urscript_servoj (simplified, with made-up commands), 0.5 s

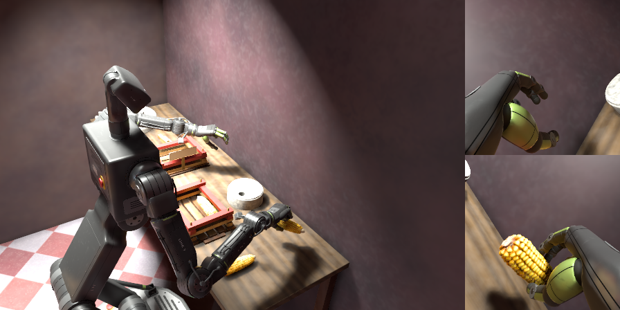R joints 4 36 -8 109 28 -36 -9, 543 -284 130, 56 -8 -82, 77 42 48, 39, tips 15 17 124, 24 71 125, 6 70 126, -10 42 56, -22 41 51. L joints 43 64 -60 92 -11 12 72, 581 258 191, 58 -35 -73, -53 53 -67, 52, tips 15 -13 124, 24 -80 125, 6 -80 125, -10 -40 66, -22 -39 60. Torso joints 447. Base. Camera -307 -1127 1175, 48 69 -53, 84 -54 5
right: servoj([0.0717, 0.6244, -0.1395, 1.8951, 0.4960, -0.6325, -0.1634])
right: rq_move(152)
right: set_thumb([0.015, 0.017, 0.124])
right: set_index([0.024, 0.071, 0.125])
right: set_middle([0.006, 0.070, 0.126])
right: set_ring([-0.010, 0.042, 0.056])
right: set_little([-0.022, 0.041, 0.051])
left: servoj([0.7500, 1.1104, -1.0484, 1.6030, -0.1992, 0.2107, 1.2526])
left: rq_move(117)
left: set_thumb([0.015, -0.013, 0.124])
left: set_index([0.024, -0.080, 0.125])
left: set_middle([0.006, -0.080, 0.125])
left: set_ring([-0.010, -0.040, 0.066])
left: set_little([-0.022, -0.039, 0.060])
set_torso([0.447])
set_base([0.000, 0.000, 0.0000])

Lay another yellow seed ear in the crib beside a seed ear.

right: servoj([-0.1202, 0.2964, 0.0510, 2.2335, -0.0305, -0.8981, 0.0383])
right: rq_move(192)
right: set_thumb([0.016, 0.032, 0.122])
right: set_index([0.023, 0.065, 0.125])
right: set_middle([0.006, 0.063, 0.123])
right: set_ring([-0.010, 0.044, 0.055])
right: set_little([-0.021, 0.041, 0.052])
left: servoj([0.7520, 1.1087, -1.0505, 1.6002, -0.2000, 0.2111, 1.2534])
set_base([0.000, 0.000, -0.0002])
